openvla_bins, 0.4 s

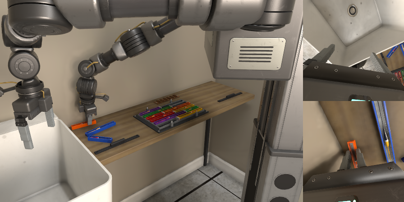R -309 96 1222, -12 78 61, 50 58 -65, 18. L -322 93 723, 2 91 41, 13 -40 91, 110. Base. Camera 597, -2 -91 -41

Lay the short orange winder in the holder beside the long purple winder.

147 105 110 128 128 127 23 128 128 128 128 128 128 255 128 128 128
